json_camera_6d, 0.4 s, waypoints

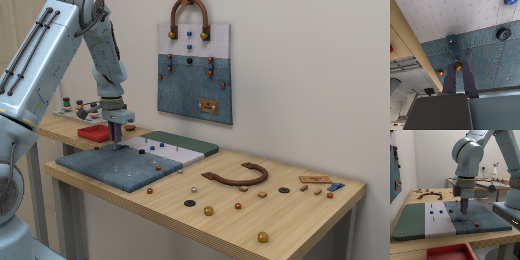R -240 21 1178, 1 96 28, 76 17 -62, 12. Camera 393, -1 -96 -27
{"arm": {"position": [-0.240, 0.021, 1.178], "rotation": [0.648, -0.214, 0.731, 0.762, 0.173, -0.625], "gripper": 0.012}}

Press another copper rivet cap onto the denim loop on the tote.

{"arm": {"position": [-0.244, 0.025, 1.181], "rotation": [0.647, -0.214, 0.731, 0.762, 0.175, -0.623], "gripper": 0.000}}
